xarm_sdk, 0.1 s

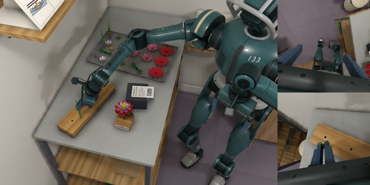R 652 -434 154, 45 -35 -82, -60 -80 0, 7. L 390 147 400, 0 0 -100, 0 -100 0, 110. Base. Camera 997 346 1197, -44 -47 -76, -73 68 0
right.set_servo_cartesian([652.4, -434.0, 153.7, 179.7, -34.5, -37.0])
right.set_gripper_position(54)
left.set_servo_cartesian([390.0, 147.0, 399.7, 180.0, -0.1, 0.1])
left.set_gripper_position(850)
base.move(0.0, 0.0, 0.0)

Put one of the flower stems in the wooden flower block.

right.set_servo_cartesian([656.9, -438.3, 153.7, 179.7, -34.4, -37.0])
right.set_gripper_position(0)
left.set_servo_cartesian([390.0, 147.3, 399.7, 180.0, -0.1, 0.1])
